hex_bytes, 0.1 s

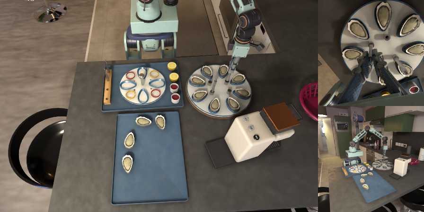R 349 834 751, 1 100 0, -15 1 -99, 11. Base. Camera 973, -1 84 54, 100 1 0

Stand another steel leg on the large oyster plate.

80080180F800800800FFF800800800
